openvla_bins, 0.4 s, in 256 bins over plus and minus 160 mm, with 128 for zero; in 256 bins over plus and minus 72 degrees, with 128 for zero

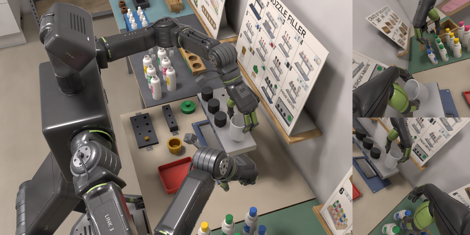R 161 176 1039, 5 67 74, 81 -46 37, 45, tips 15 17 124, 24 77 125, 7 77 125, -10 40 65, -21 39 59. L 198 16 1185, 4 68 74, -63 -55 54, 49, tips 15 -15 124, 24 -79 126, 6 -79 125, -10 -43 56, -22 -42 51. Base. Camera 1151, -5 -67 -74

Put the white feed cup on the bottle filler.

128 128 128 128 128 128 120 128 128 128 128 128 128 128 128 128 128 128 128 128 128 128 128 128 128 131 178 182 90 128 128 128 128 128 128 128 128 128 128 128 128 128 128 128 128 128 128
